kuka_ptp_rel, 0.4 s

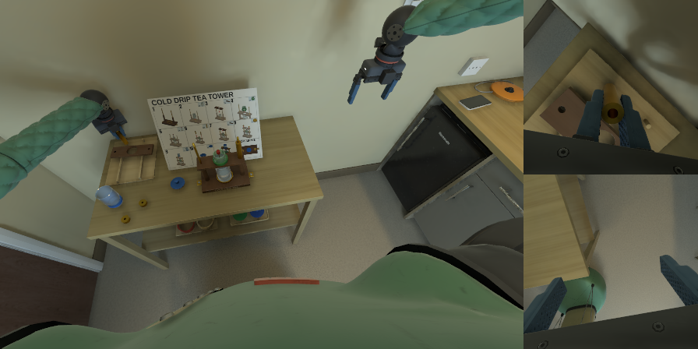R joints -39 122 18 114 104 -57 36, 662 -476 339, 0 0 -100, 0 -100 0, 110. L joints 56 44 -67 67 59 -72 52, 936 480 71, 17 11 -98, 50 -87 -1, 19. Torso joints 799. Base. Camera 134 -14 805, 54 -11 -84, -19 -98 0

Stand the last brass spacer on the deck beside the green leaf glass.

L: PTP_REL {A1 2.16, A2 2.44, A3 1.86, A4 5.56, A5 0.71, A6 -5.47, A7 1.40}
L: GRIP(0.0)
